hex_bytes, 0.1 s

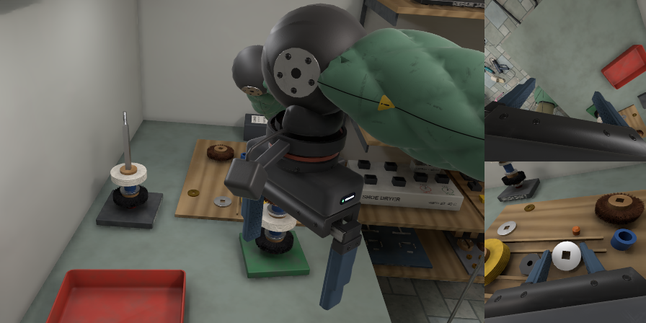R 88 741 1312, -84 54 -11, -15 -4 99, 55. L 67 302 349, 0 100 0, -61 0 79, 110. Base. Camera 777, 3 48 88, 100 -6 0

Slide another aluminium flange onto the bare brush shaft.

83E8007D3800800800969800800800800800800000800800800
